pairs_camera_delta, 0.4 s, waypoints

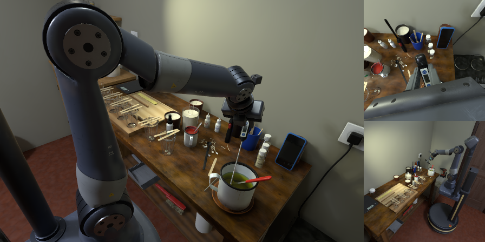R 214 8 677, 38 43 82, 87 15 -48, 23. Base. Camera 618, 4 -84 -54

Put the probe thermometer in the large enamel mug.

position x=+43 y=+19 z=+12 rotation rx=+6.0 ry=+9.2 rz=+4.0 grip=-9 | base forward=+0 left=+0 turn_left=+0.0
